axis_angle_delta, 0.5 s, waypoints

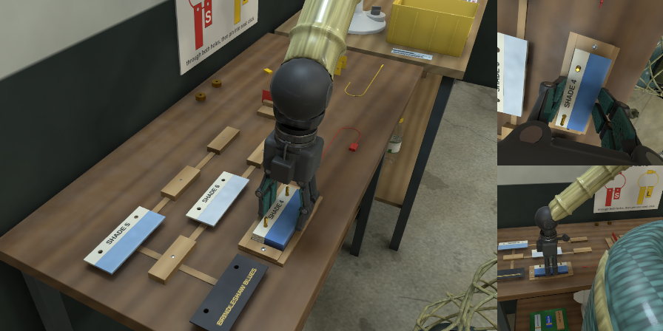R 537 197 38, 2 0 -100, -100 0 -2, 55. Camera 340 752 580, 35 -71 -61, -89 -46 3

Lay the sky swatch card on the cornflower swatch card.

position: 0.0 0.0 -0.1; rotation: -0.89 -0.31 0.34 0.1; gripper: 7.7
